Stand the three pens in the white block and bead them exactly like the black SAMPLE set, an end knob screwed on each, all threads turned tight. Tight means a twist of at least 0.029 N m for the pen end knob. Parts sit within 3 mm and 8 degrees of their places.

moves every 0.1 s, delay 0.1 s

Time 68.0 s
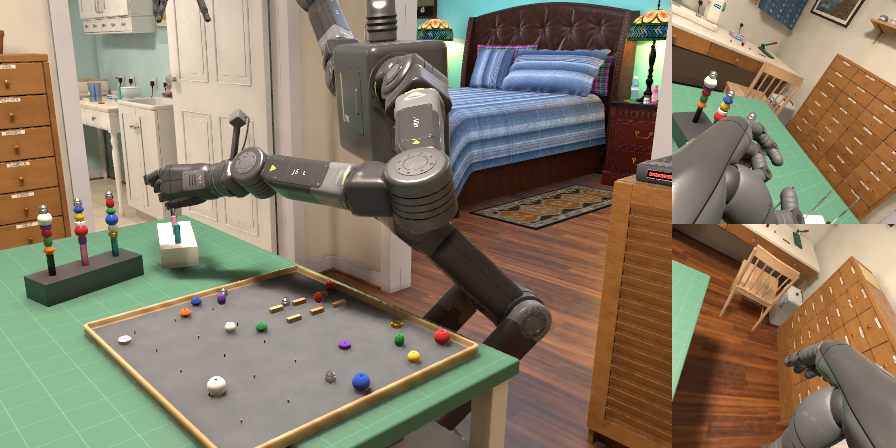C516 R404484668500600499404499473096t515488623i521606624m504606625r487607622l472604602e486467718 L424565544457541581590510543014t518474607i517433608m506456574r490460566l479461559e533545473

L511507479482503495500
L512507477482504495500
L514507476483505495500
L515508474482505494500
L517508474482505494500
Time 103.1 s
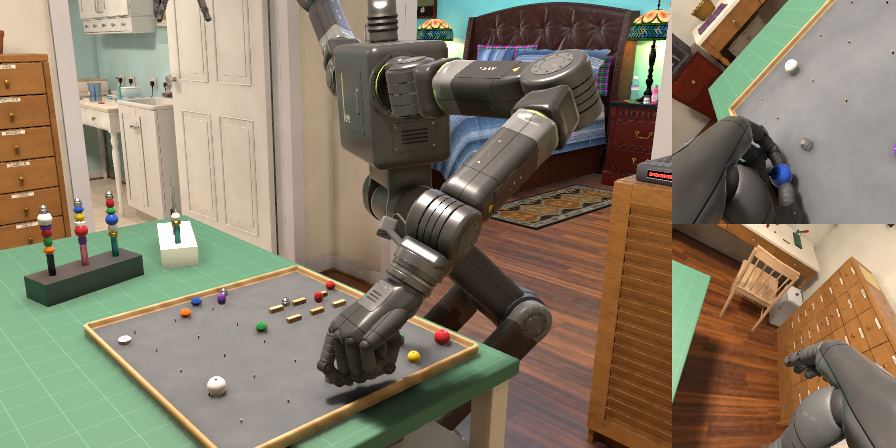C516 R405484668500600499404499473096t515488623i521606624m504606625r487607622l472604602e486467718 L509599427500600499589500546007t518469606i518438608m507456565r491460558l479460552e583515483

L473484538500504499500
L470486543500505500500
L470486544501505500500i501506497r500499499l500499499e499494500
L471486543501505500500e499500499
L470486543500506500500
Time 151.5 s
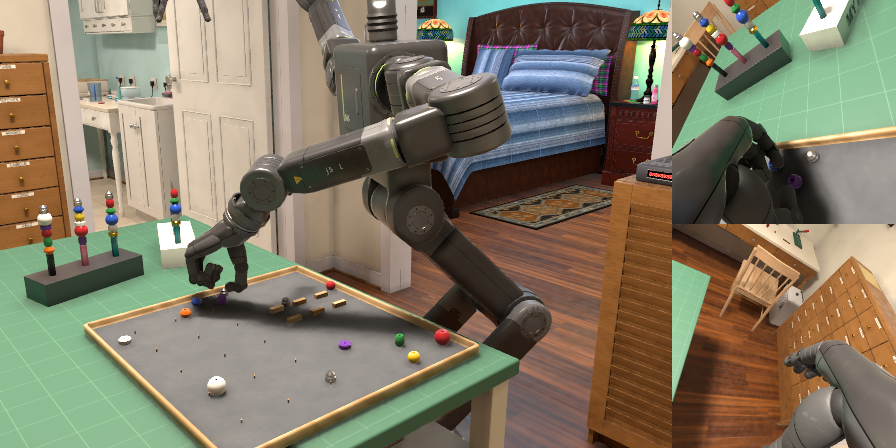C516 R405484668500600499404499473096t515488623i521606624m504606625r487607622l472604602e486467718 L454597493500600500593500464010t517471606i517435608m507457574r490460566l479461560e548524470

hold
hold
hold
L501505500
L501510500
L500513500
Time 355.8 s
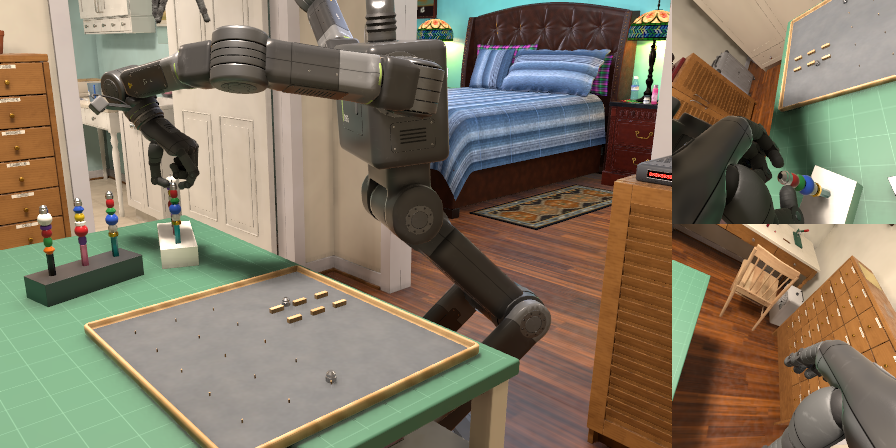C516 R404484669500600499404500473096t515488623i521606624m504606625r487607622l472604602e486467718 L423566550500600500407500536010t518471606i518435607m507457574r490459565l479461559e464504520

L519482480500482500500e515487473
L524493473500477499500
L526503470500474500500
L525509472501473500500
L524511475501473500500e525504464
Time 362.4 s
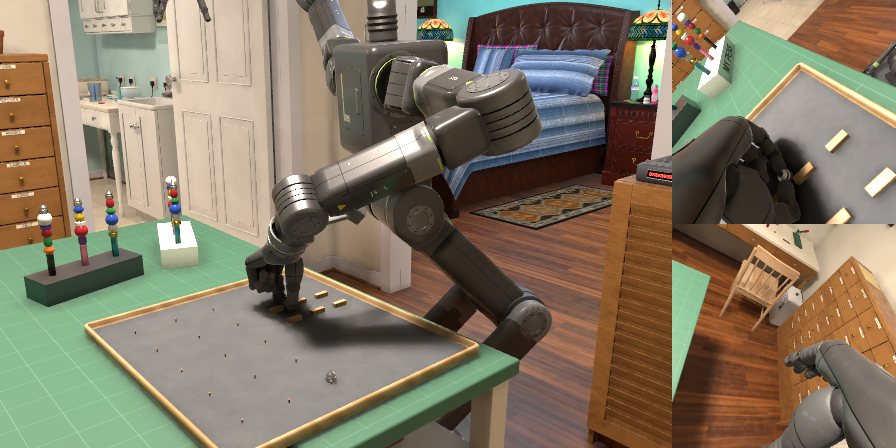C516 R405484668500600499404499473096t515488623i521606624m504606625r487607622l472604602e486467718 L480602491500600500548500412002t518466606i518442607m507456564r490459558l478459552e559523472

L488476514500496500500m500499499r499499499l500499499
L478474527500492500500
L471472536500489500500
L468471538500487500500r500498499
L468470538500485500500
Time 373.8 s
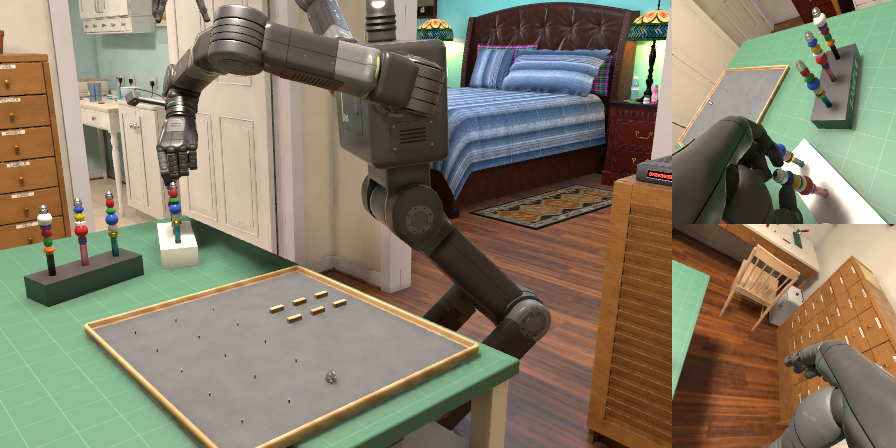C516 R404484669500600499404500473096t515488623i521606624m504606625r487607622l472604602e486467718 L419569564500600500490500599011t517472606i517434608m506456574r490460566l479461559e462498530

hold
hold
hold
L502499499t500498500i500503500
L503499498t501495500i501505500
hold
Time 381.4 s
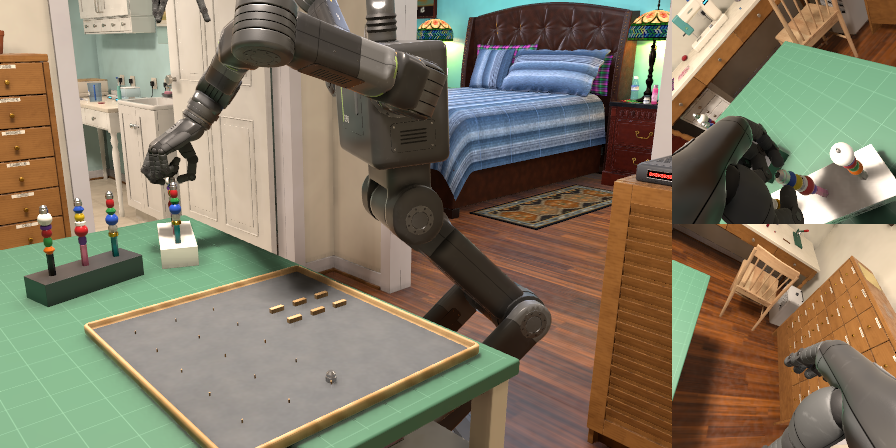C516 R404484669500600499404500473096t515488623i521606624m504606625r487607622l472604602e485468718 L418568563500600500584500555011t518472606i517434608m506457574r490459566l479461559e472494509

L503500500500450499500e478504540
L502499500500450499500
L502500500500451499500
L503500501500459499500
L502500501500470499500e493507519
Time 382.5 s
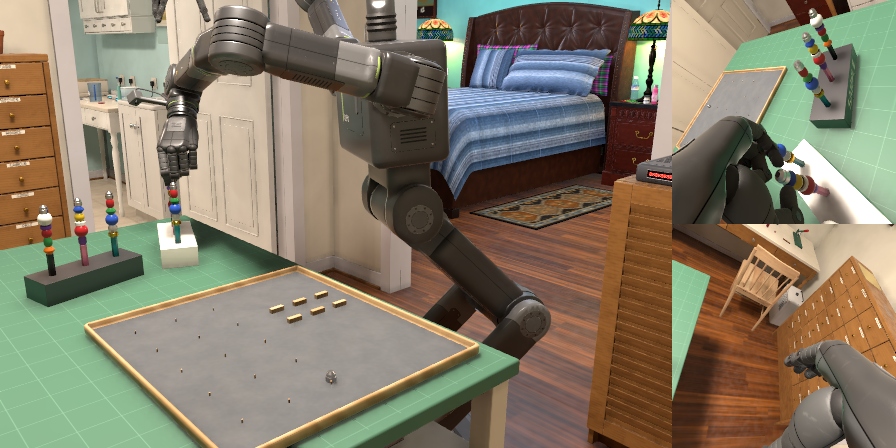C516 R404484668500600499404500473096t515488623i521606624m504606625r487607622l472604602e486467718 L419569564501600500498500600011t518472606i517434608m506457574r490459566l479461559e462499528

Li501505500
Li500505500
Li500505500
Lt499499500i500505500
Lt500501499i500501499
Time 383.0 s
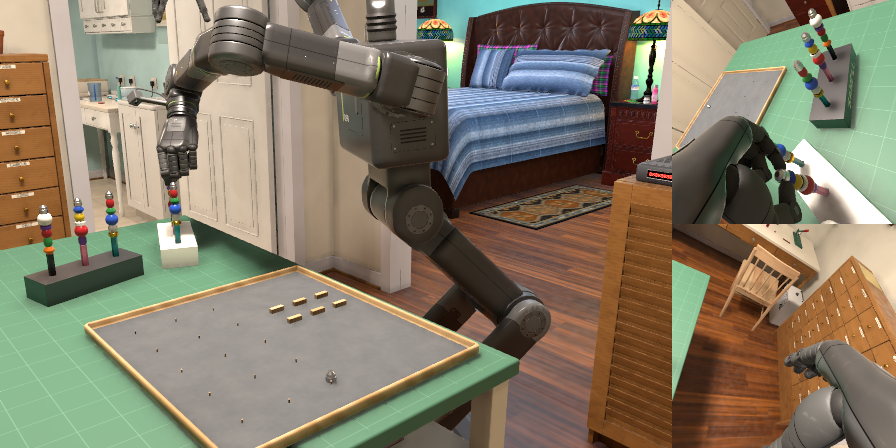C516 R404484669500600499404500473096t515488623i521606624m504606625r487607622l472604602e486467718 L419569564501600500498500600003t518467607i518441608m506457574r490459566l479461559e462499528

Lt500498498i500502498m500499499r500500498l500499499
Lt501497497i501503497m500500497r500500497l500500497
Lm500500497l501500497
Lt500496499i501505498m500500497r500500497l501500497
Lm500500497r500500497
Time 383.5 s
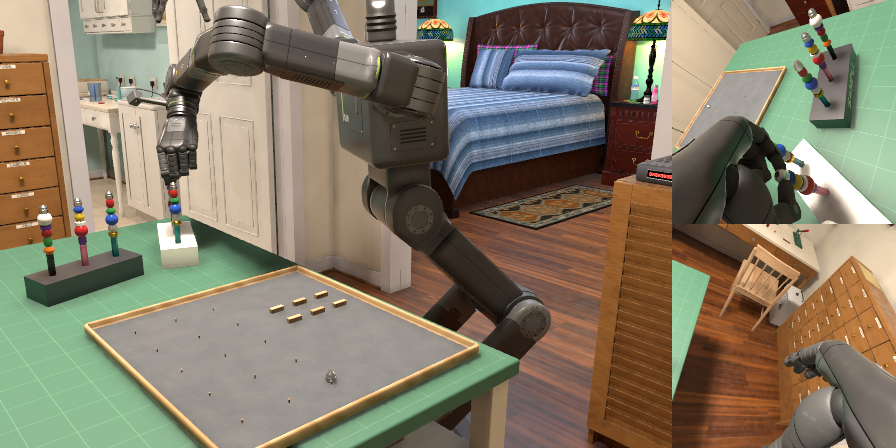C516 R404484669500600499404500473096t515488623i521606624m504606625r487607622l472604602e486467718 L419569564501600500498500600001t518466605i519442607m506457571r490460563l479461557e462499528

Lm500500497l500500498
Lm500500497r499500497l500500498
L501499499500502500500
L501499499500511500500m500500497r500499497l500499498
L501499499500523501500
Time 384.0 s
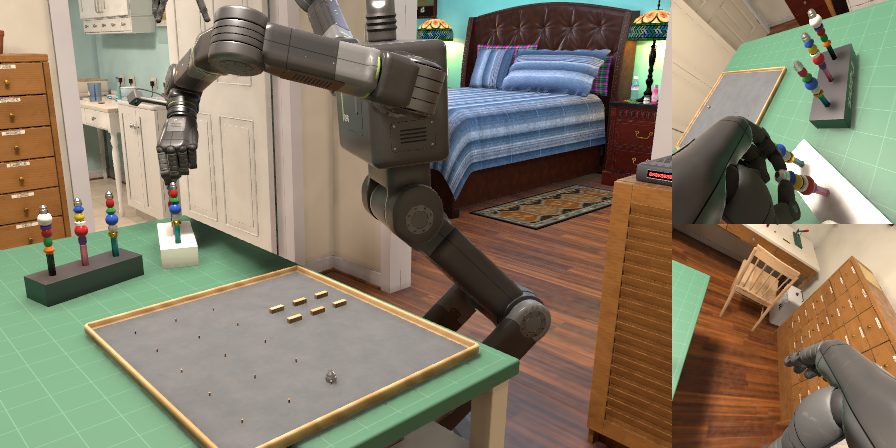C516 R404484669500600499404500473096t515488623i521606624m504606625r487607622l472604602e486467718 L419569564501600500501500600001t518466606i519442608m506457567r490460559l479461554e462498527

L501499498500536501500
L500499498500545500500m500499498r500499498l500499499e514488472
L500499498500550500500
L500499499500551500500
L500499499500550500500m500499499r499499499l500499499e522497462
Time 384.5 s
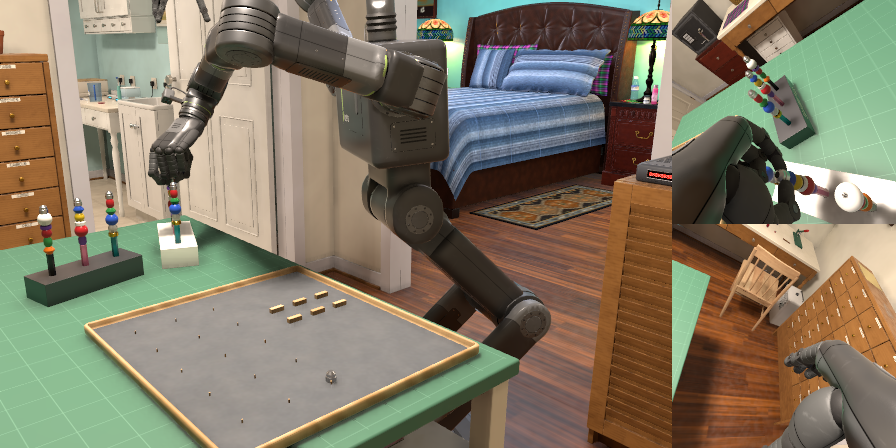C516 R404484669500600499404500473096t515488623i521606624m504606625r487607622l472604602e486467718 L419569563501600499568500573002t518466606i519442608m506456563r490458556l478459552e470495513

L499499499501550500500
L499499499501551500500e526504462
L500499499501550500500
L500499499501545500500
L500499500501540500500e515499485
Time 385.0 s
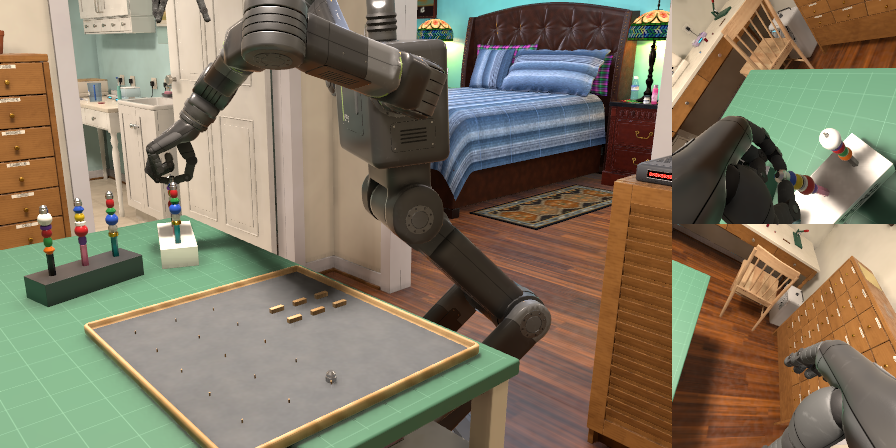C516 R404484668500600499404500473096t515488623i521606624m504606625r487607622l472604602e486467718 L418569563501600499600499490002t518466606i519442608m506455563r490457556l478458551e483497495

L499499500501537500500
L499499500501535501500
L499499500501533501500
L500499499501533500500e499531491
L500499499500535500500
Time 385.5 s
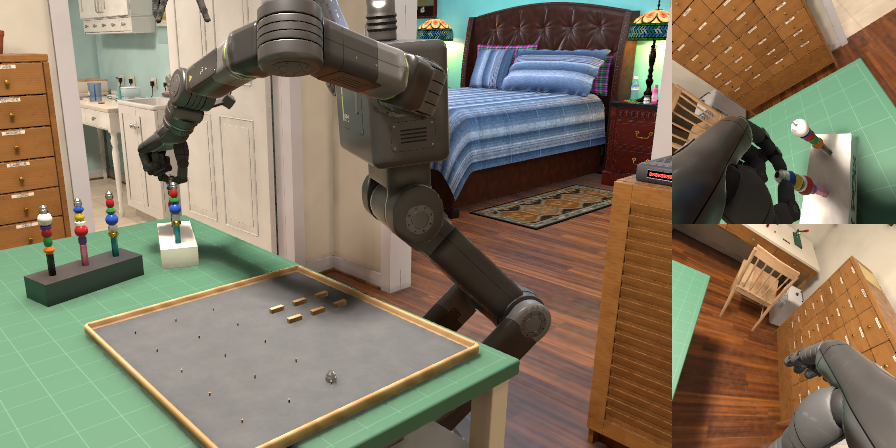C516 R404484669500600499404500473096t515488623i521606624m504606625r487607622l472604602e486467718 L417569564500600499573500432002t518466606i519442608m506455563r490457556l478458551e486502491

L500499500500538500500
L500499501500542500500
L501500501500547500500
L502499501500550500500e475518526
L502499501500551500500
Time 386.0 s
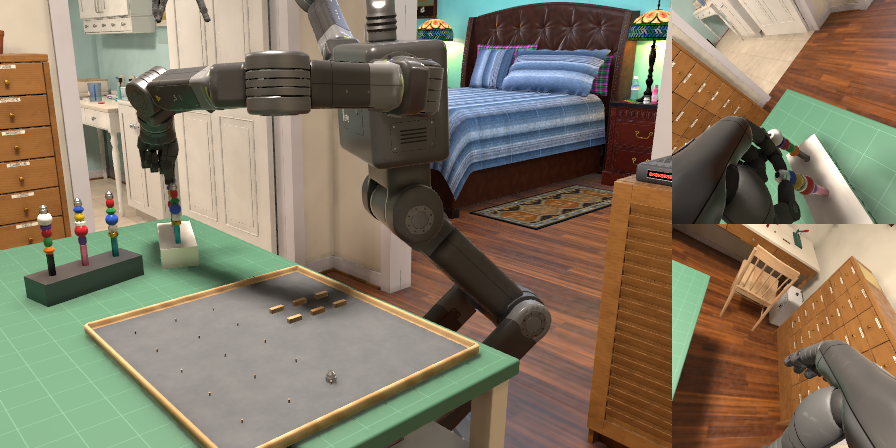C516 R404484668500600499404500473096t515488623i521606624m504606625r487607622l472604602e486467718 L417569564500600499508500400002t518466606i519442608m506455563r490457556l478458551e477517496

L501499501500552500500e471506540
L502499501500551500500
L502499500499546500500
L502499500499537500500e483497535
L502499499499524501500
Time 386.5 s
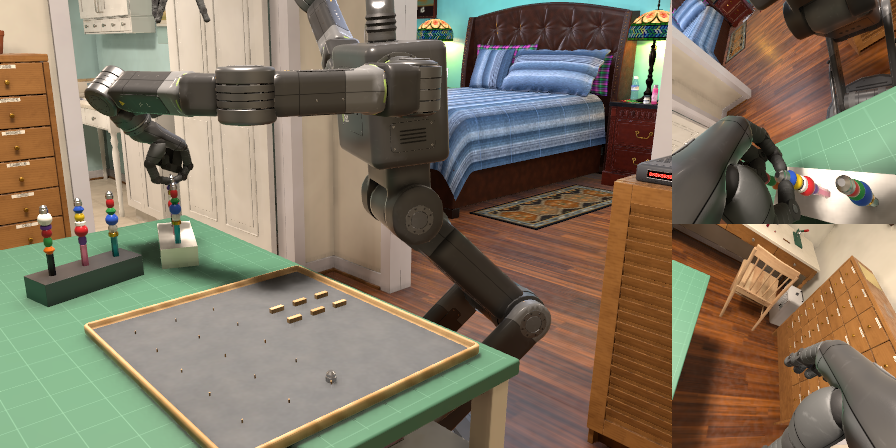C516 R404484669500600499404500473096t515488623i521606624m504606625r487607622l472604602e486467718 L418569565500600501428501431002t518466606i519442608m506455563r490457556l478458551e464519516

L501499499499511501500
hold
hold
hold
L501499499
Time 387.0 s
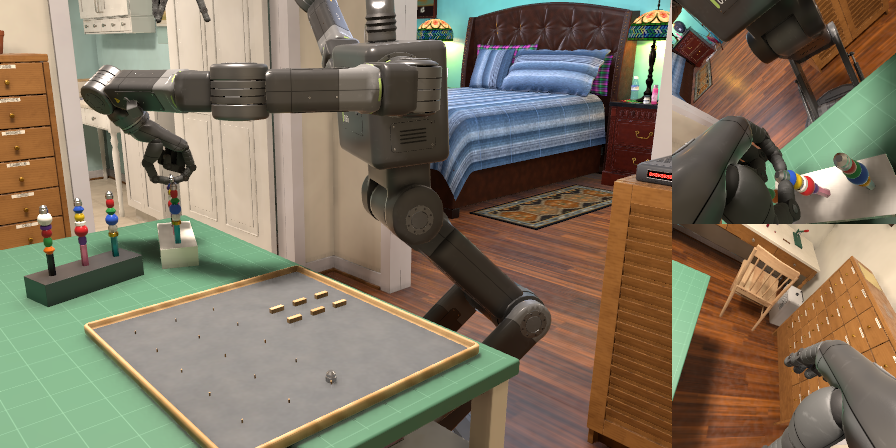C516 R404484669500600499404500473096t515488623i521606624m504606625r487607622l472604602e486467718 L418569565500600501418500443002t518466606i519442608m506455563r490457556l478458551e463519518

hold
L502498498
hold
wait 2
Lt500498499i500502499
Lt500500499i500501500
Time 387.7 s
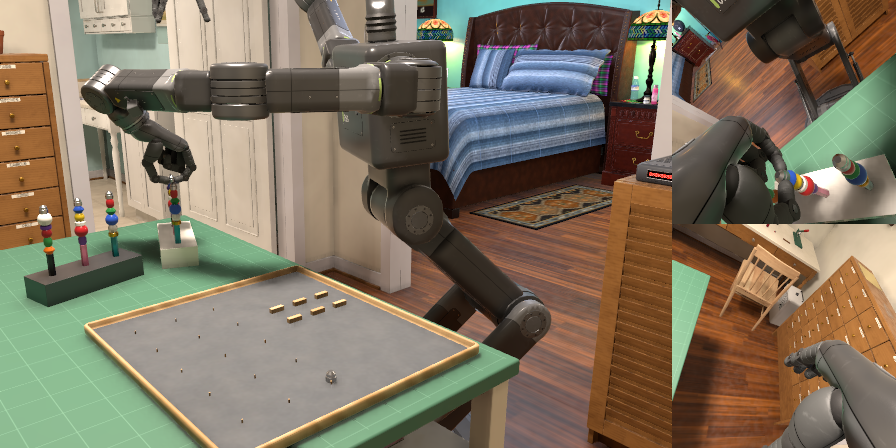C516 R404484669500600499404500473096t515488623i521606624m504606625r487607622l472604602e486467718 L418568565500600500418500443002t518466606i518442608m506455563r490457556l478458551e463518518

Lt500501500i500499500
Lt500502500i500498500
Lt500503500i500498499
Lt500503501i500497500
Lt500504500i499494500m500501504r500500503l500501503
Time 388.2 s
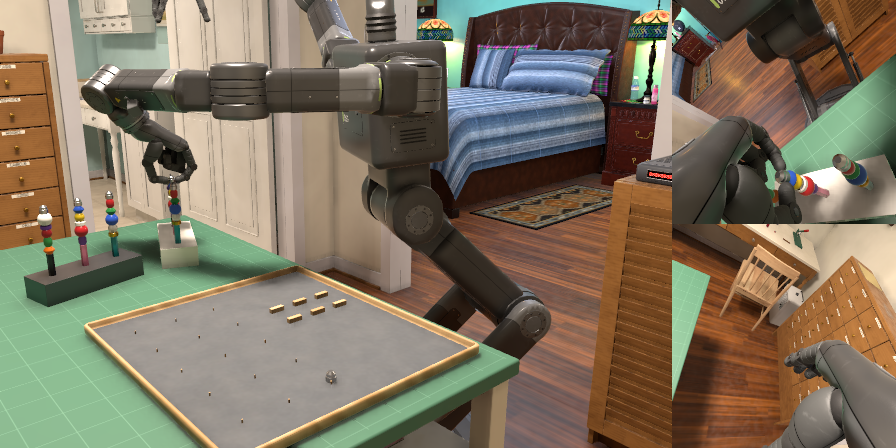C516 R404484669500600499404500473096t515488623i521606624m504606625r487607622l472604602e486467718 L418568565500600500418500443007t518469606i518439608m506455563r490457556l478458551e463518518

Lm500502507r500501503
Lt500501500m500502507r500502507l501502506
Lm500500506r500501504l500501503
Lm500500505r500500504l500500503
Lr500500502l500500502
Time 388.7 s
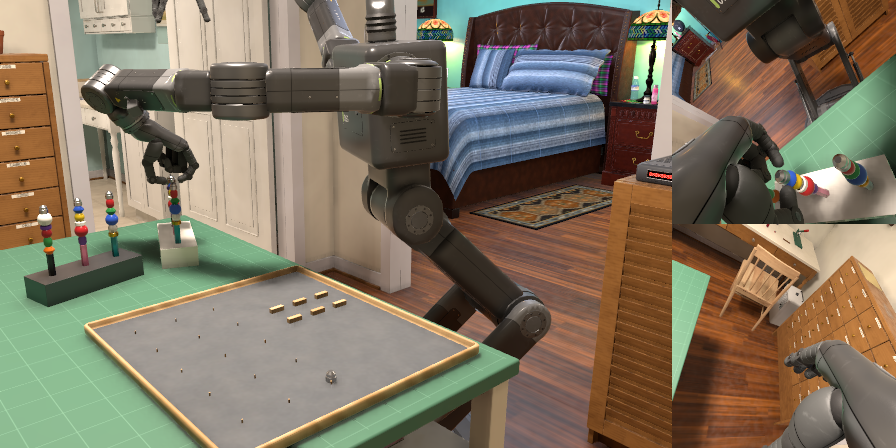C516 R404484669500600499404500473096t515488623i521606624m504606625r487607622l472604602e486467718 L418568565500600500418500443011t518472607i517434608m506457572r490459562l478460556e463518518

L501499500500494500500r500500502
L500499499500483500500r500500502
L500499498500470500500r500500502l501500501e513500474
L500499498500458500500
L500499498500451501500r500501501e527496457
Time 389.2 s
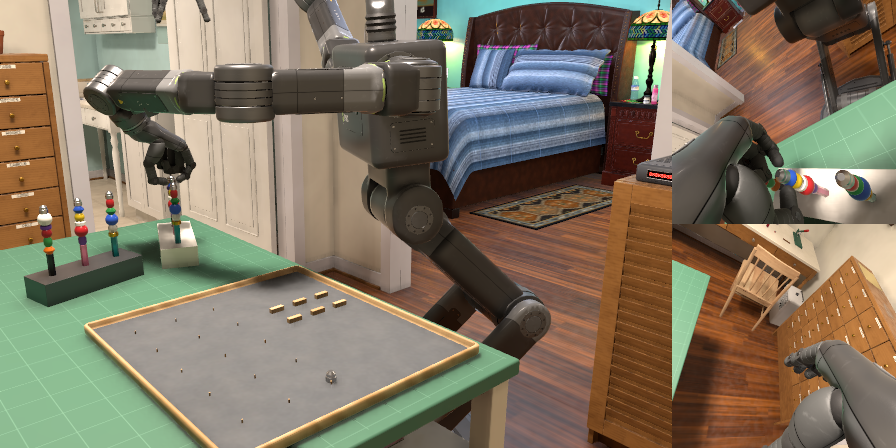C516 R404484669500600499404500473096t515488623i521606624m504606625r487607622l472604602e486467718 L417569564500600499447499415011t518472607i517434608m506457574r490459565l479460559e468519508

L501499498501448501500l500501501
L501498498501448501500e530489462
L501498498501448500500
L501498499501451500500e524475478
L501498499501458501500e518467488
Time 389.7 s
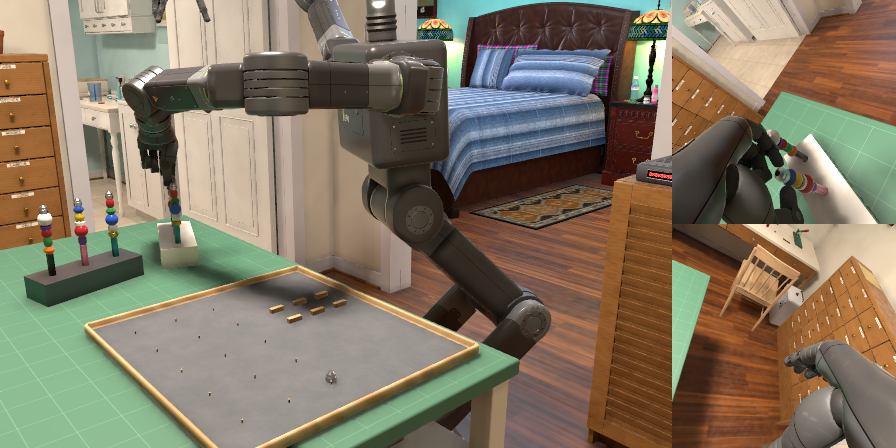C516 R404484668500600499404500473096t515488623i521606624m504606625r487607622l472604602e486467718 L417569563501600499537499407011t518472607i517434608m506457574r490460566l478461560e483511491

L501498499501463501500
L501499499501465501500
L502499499500467500500
L502499499500468500500e500483506
L502499499500465500500
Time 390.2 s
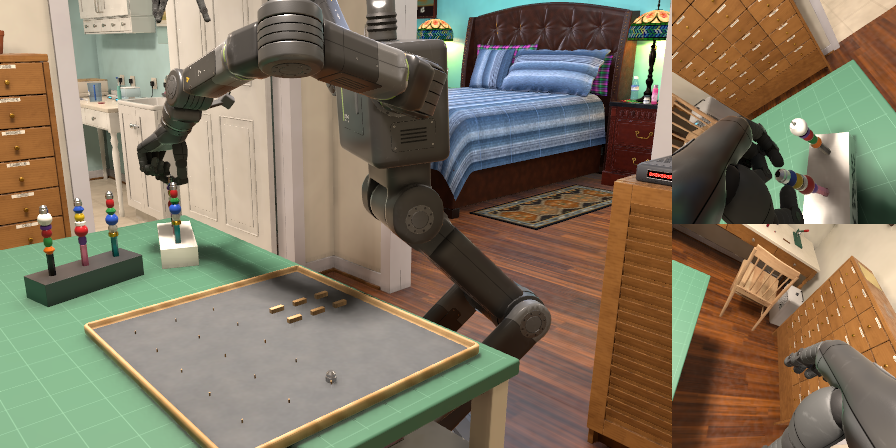C516 R404484669500600499404500473096t515488623i521606624m504606625r487607622l472604602e486467718 L418569563500600499584499446011t518472607i517434608m506457574r490460566l478461560e486497492

L501499499500462500500
L501498499500458500500
L501499499500454500500
L501499499500451500500
L502499500500449500500e474494538
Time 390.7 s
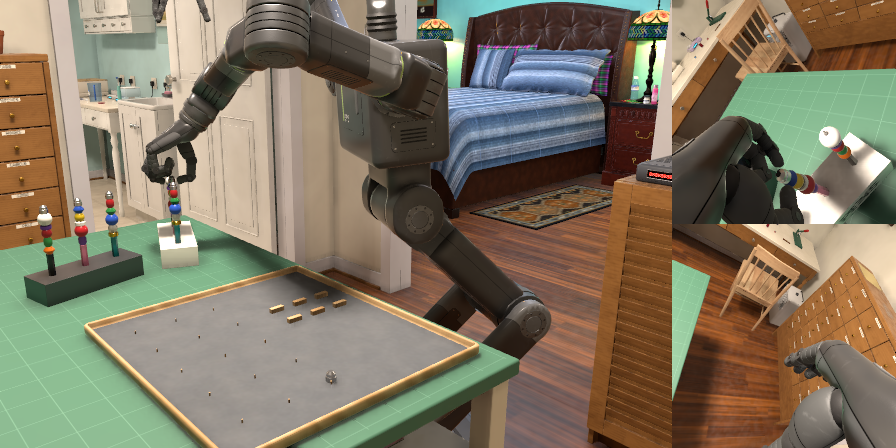C516 R404484669500600499404500473096t515488623i521606624m504606625r487607622l472604602e486467718 L418568563501600500598499521011t518472607i517434608m506457574r490460566l478461560e478494501

L502499500499447500500
L502500499499448500500e475499544
L503500500500448499500
L503499500500447499500
L503500501500449499500e483511535
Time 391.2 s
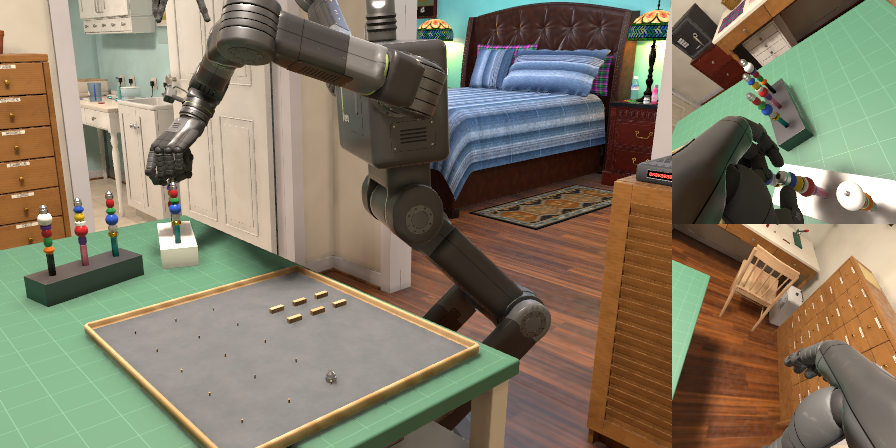C516 R404484669500600499404500473096t515488623i521606624m504606625r487607622l472604602e486467718 L419568563500600501540500592011t518472607i517434608m506457574r490460566l478461560e466495521

L503500501499457499500
L502499501499467499500e492506522
L502499500500480499500
L501499499
hold
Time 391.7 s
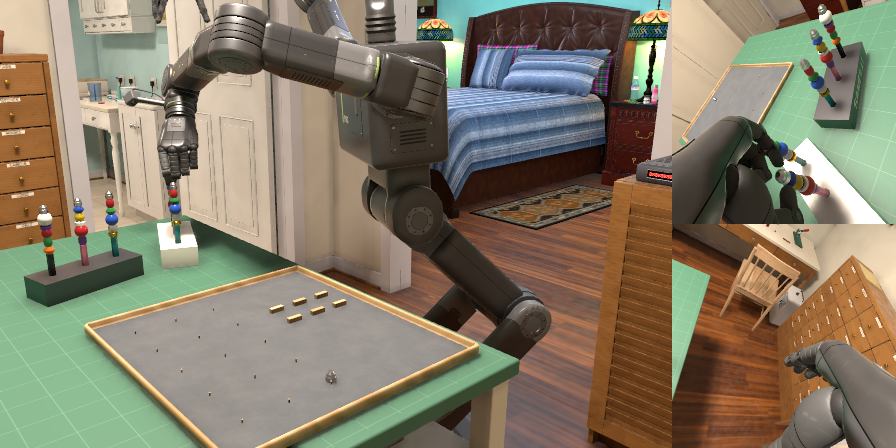C516 R404484669500600499404500473096t515488623i521606624m504606625r487607622l472604602e485468718 L419568564501600500490500599011t518472607i517434608m506457574r490460566l478461560e462498530

hold
Lt500498500i500503500
Lt500495500i501505500
L501500500i501505500
Li501505500
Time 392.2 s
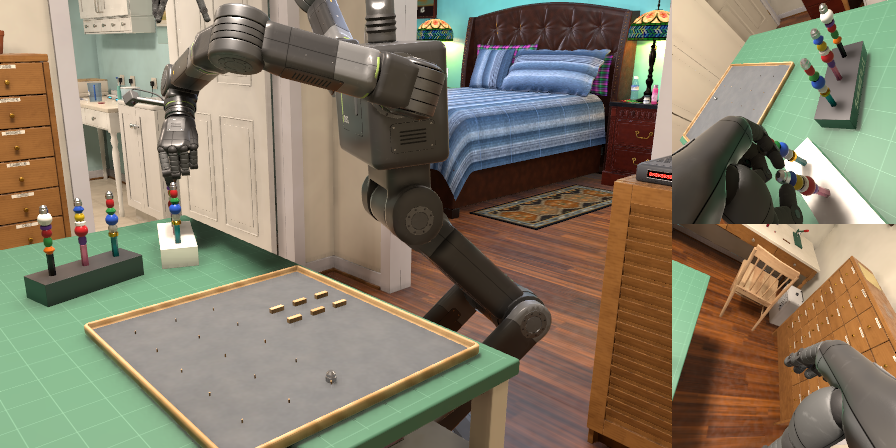C516 R404484669500600499404500473096t515488623i521606624m504606625r487607622l472604602e485468718 L419569564501600500491500600005t518468607i518438608m506457574r490460566l478461560e462498530

Li500505500
Lt500499500i500505500
Lt500501499i500501499
Lt501498498i501503498m500500498r500499498l501499498
Lt501497497i501503497m500500497r500500497
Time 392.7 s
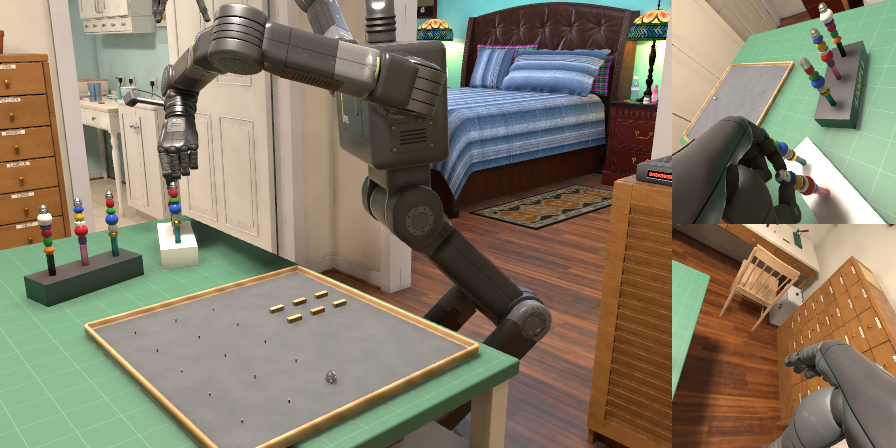C516 R404484669500600499404500473096t515488623i521606624m504606625r487607622l472604602e485468718 L419569564501600500491500600003t518468606i518442608m507457573r490460566l478461559e462498530

Lt500495498i501505498m500500497r500500497l501499497
Lm500500497r500500497
Lm500500497r500500497l500500498
Lm500500497r500500497l500500498
Lm500500497r500500497l500500498
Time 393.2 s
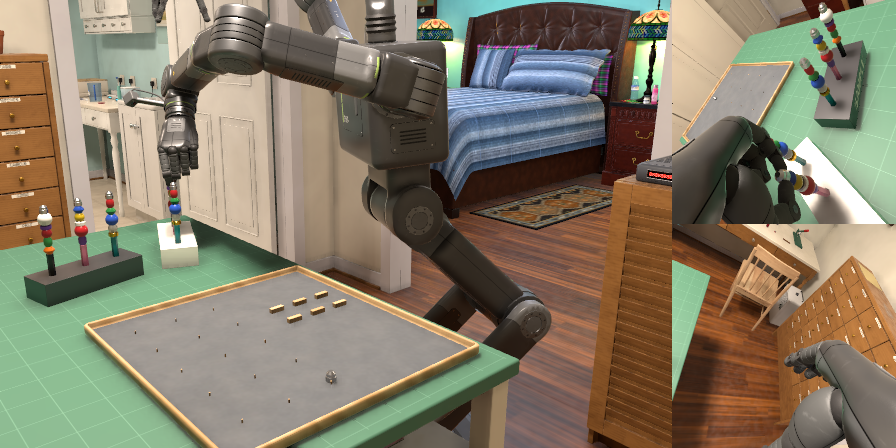C516 R404484669500600499404500473096t515488623i521606624m504606625r487607622l472604602e485468718 L419569564501600500491500600001t518466606i519442608m507457569r490460561l479460556e462498530

L501498499500501501500
L501498499500510501500m500500497r500499497l500499498e503492498
L501499499500522500500
L501499498500535500500
L501499498501545500500m500499498r500499498l500499498
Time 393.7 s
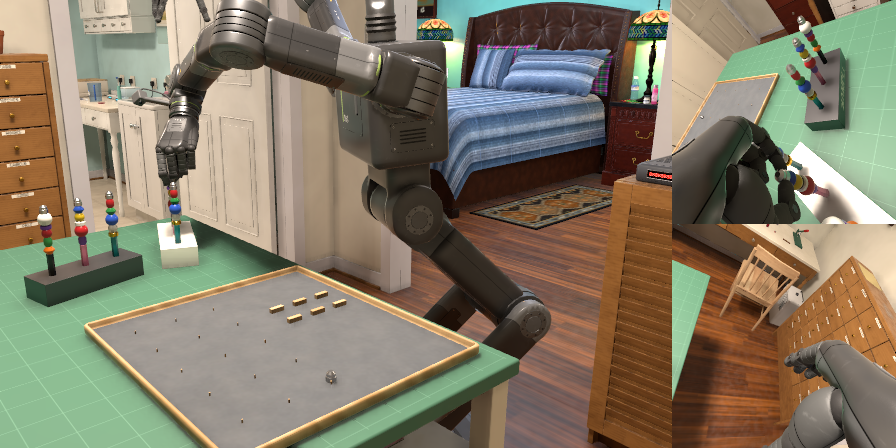C516 R404484669500600499404500473096t515488623i521606624m504606625r487607622l472604602e486467718 L419569564501600500520500598001t518466606i519442608m507457564r490459558l478459553e464495526

L500499498501550500500e516489468
L500499498500550500500
L500498499500551500500m500499499r500498499
L500499499500551500500e523499461
L499499499501550500500
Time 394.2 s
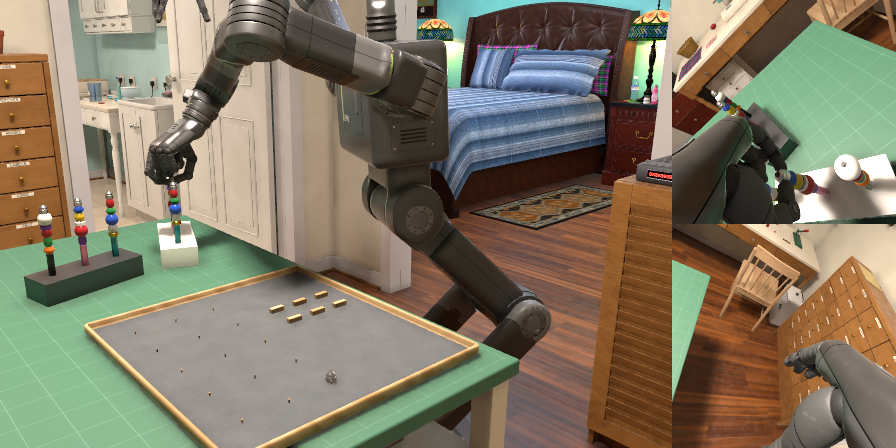C516 R404484669500600499404500473096t515488623i521606624m504606625r487607622l472604602e486467718 L418569563501600499590500543002t518466606i519442608m507455562r490457556l478458551e474492508

L500499499501550500500e526506462
L500499499501547501500
L500498500501545501500e519501479
L499499500501540500500
L499499500501535500500
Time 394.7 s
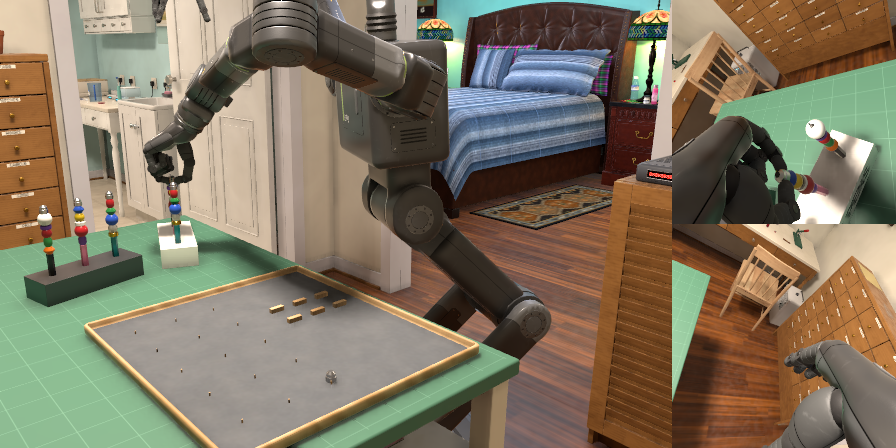C516 R404484668500600499404500473096t515488623i521606624m504606625r487607622l472604602e486467718 L418569563500600499592499461002t518466606i519442608m507455562r490457555l478458551e485494494

L499499500501532500500
L499498500501532500500e501526489
L500498500500534500500e497544489
L501499499500536500500e493553494
L501500499500540500500e489547503
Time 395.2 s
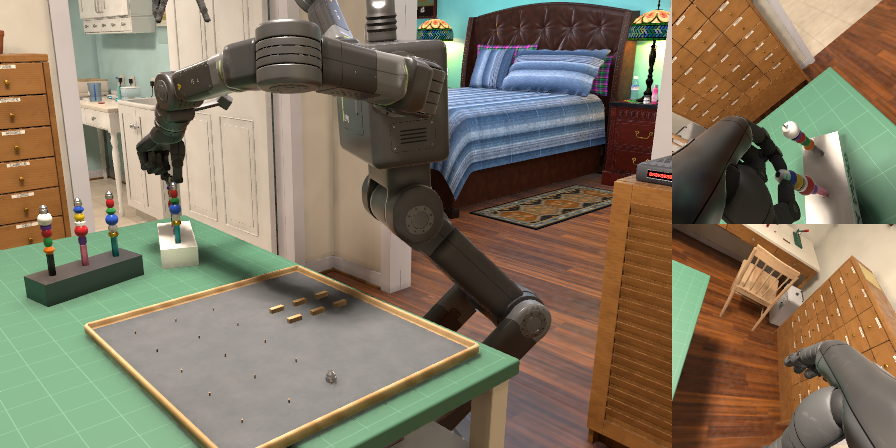C516 R404484669500600499404499473096t515488623i521606624m504606625r487607622l472604602e486467718 L417568564500600499553499415002t518466606i519442608m507455562r490457555l478458551e485510490

L501500500500544500500
L501500501500549500500
L501500502500550500500
L501499502500552500500e471506538
L502499501500552500500
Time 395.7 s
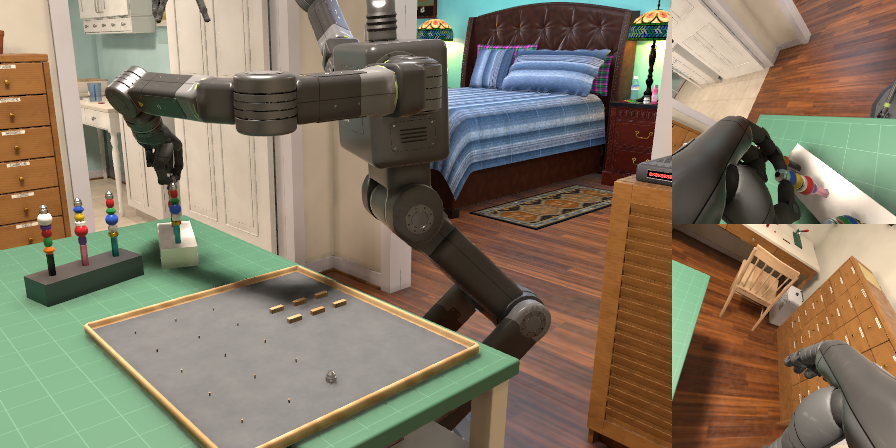C516 R404484669500600499404500473096t515488623i521606624m504606625r487607622l472604602e486467718 L418569564500600500470500405002t518466606i519442608m507455562r490457555l478458551e472522502

L502499500500547501500e475494540
L502499500499538501500
L502499499499526501500
L502499499499512500500
hold
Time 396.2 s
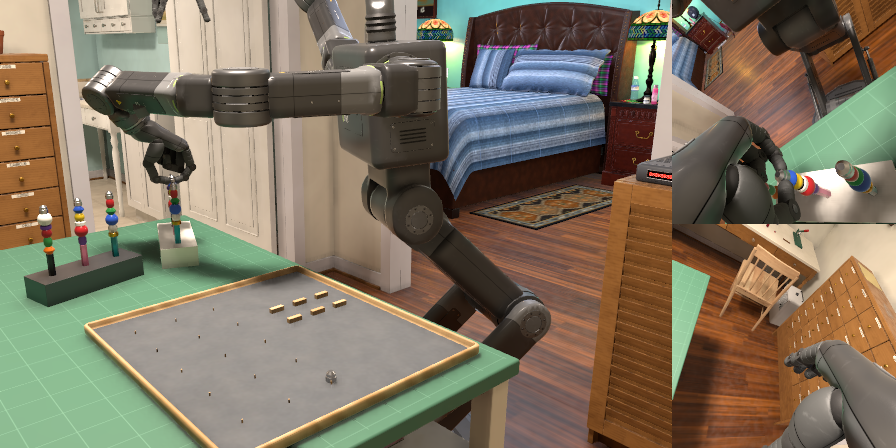C516 R404484669500600499404500473096t515488623i521606624m504606625r487607622l472604602e486467718 L418569565500600501422501437002t518466606i519442608m507455562r490457555l478458551e463521516

L501499498499500500500
hold
hold
hold
Lt500499500i500502499
Lt500501500i500500501
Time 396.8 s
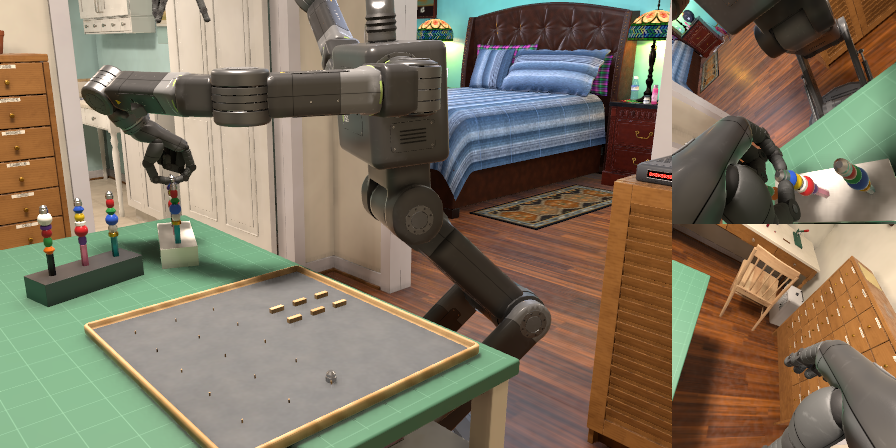C516 R404484669500600499404500473096t515488623i521606624m504606625r487607622l472604602e486467718 L418569565500600500422500437002t518466606i519442608m507455562r490457555l478458551e463520517

Li500499500
Lt500502499i500498499
Lt500502500i500498499
Lt500504501i500497500
Lt500504500i499494500m500501505r500501502l500500502
Lt500502500m500501506r500502506l501502505
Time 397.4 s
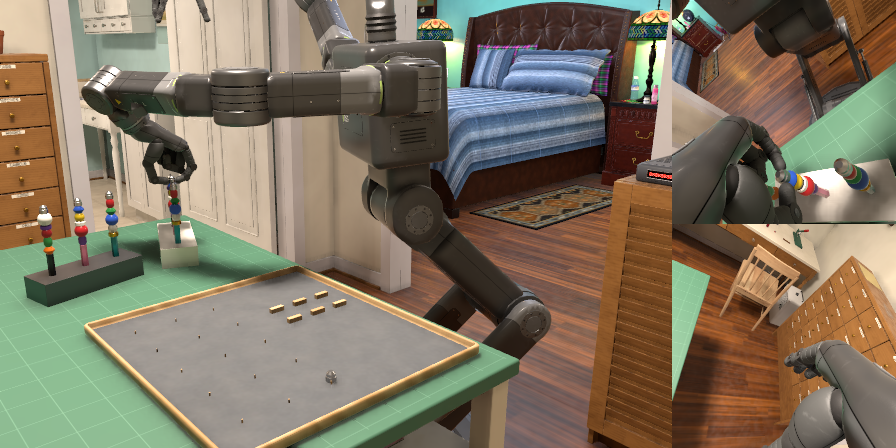C516 R404484669500600499404500473096t515488623i521606624m504606625r487607622l472604602e486467718 L418569565500600500422500437008t518470607i518439608m507455562r490457555l478458551e463520517

Lm500500506r500502504l500502503
Lm500500506r500502507l501502505
Lm500500505l500500503
Lm500501504
L501499500500493500500r500500502l500500502
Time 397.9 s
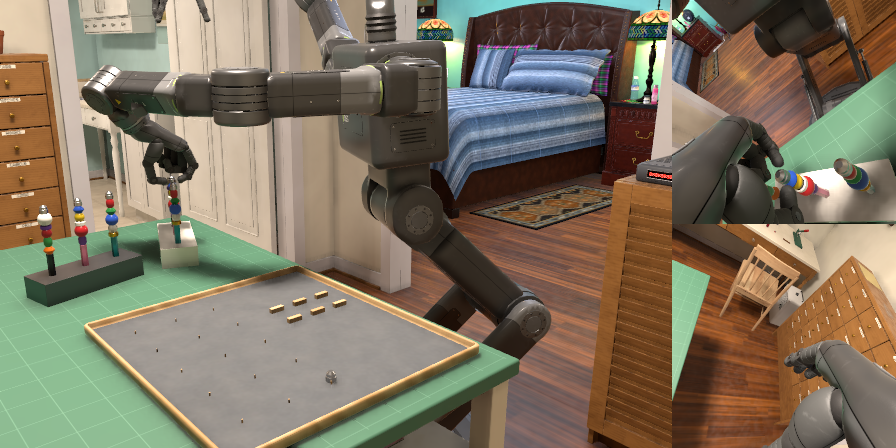C516 R404484669500600499404500473096t515488623i521606624m504606625r487607622l472604602e486467718 L418569565500600500422500437011t518472606i517434608m507456572r490460564l479460557e463520517

L500499499500482500500m500500502e508498485
L500499498500470500500
L500499498500459501500
L501500498500452501500e527498458
L501498498501450500500
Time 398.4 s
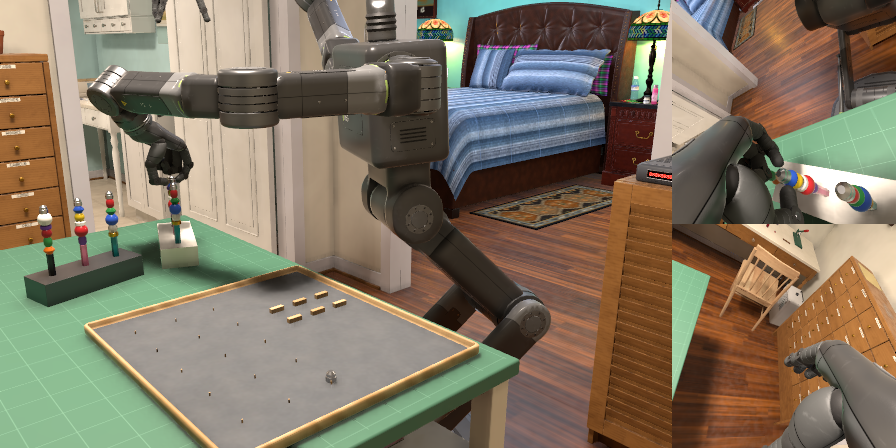C516 R404484668500600499404500473096t515488623i521606624m504606625r487607622l472604602e486467718 L417569564500600499461499408011t518472606i517434608m507456574r490460566l478460559e472520502

L501498498501449500500
L501499498501450501500e528483470
L501498499501453501500
L501498499501458501500e517467488
L501499499500462501500
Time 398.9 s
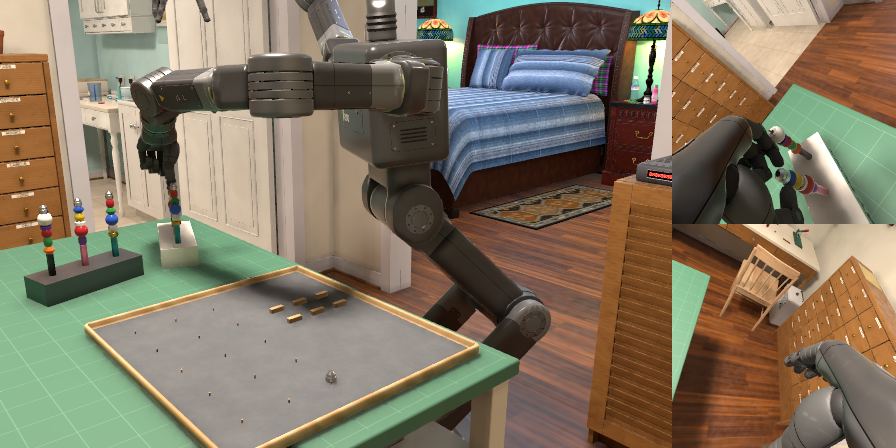C516 R404484668500600499404500473096t515488623i521606624m504606625r487607622l472604602e486467718 L417569564500600500547500412011t518472606i517434608m507456575r490460566l478460559e484510490

L502499498500464500500
L502499499501465500500e502485501
L502499499500464500500e499505501
L502499499500460500500e492517503
L501499498500455500500
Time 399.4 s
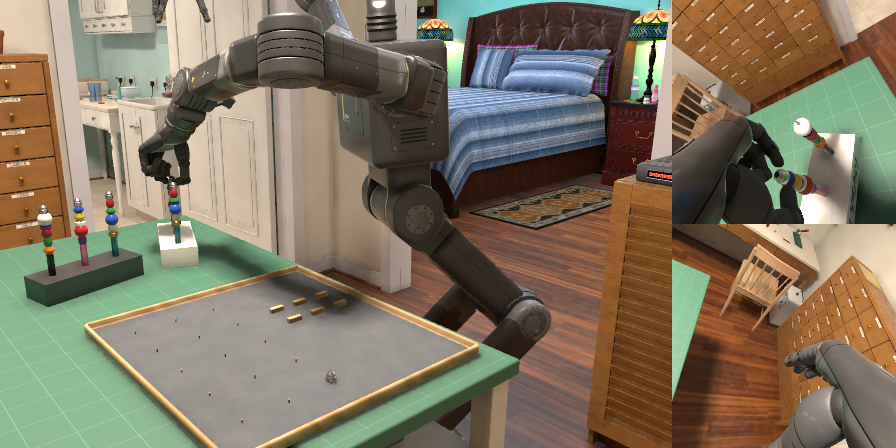C516 R404484669500600499404500473096t515488623i521606624m504606625r487607622l472604602e486467718 L418569563501600499591499459011t518472606i517434608m507456575r490460566l478460559e485506490

L501499498500451500500
L501498499500449501500e474495530
L502499500499450500500
L502499500499450500500e472491541
L502499500499449499500e474492543
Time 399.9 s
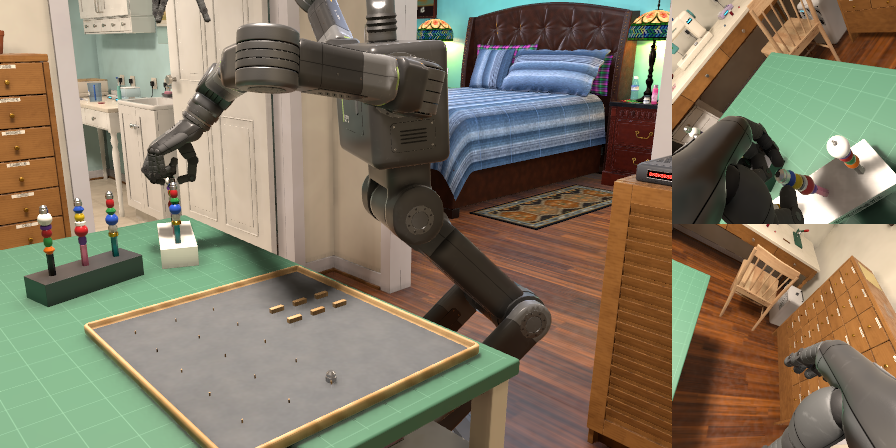C516 R404484669500600499404500473096t515488623i521606624m504606625r487607622l472604602e486468718 L418569563500600501590500544011t518472606i517434608m507456575r490460566l478460559e472504505

L502499500499449499500e477496542
L503500500499449499500e481493542
L503501500499450499500e484493541
L502498501500458499500e490488534
L502499501500468499500e494491525
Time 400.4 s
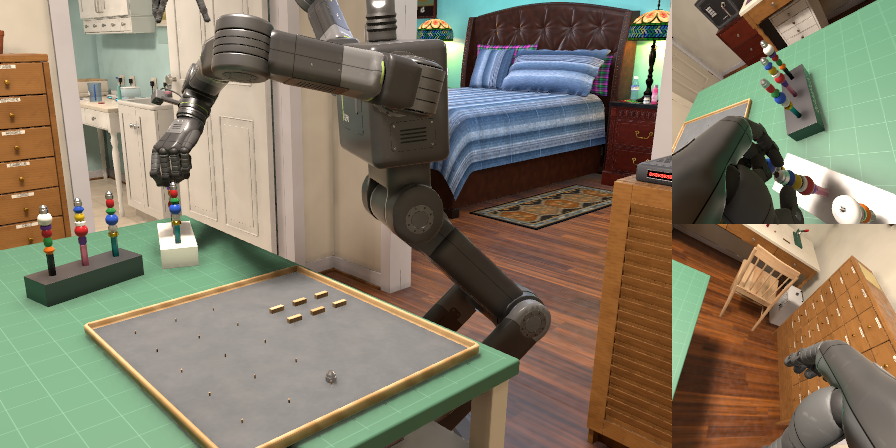C516 R404484669500600499404500473096t515488623i521606624m504606625r487607622l472604602e486467718 L419569563500600500521500598011t518472606i517434608m507456575r490460566l478460559e463501524

L502498500500482500500
L502499499500493500500
hold
L501499499500500500500
Lt500498500i500502500
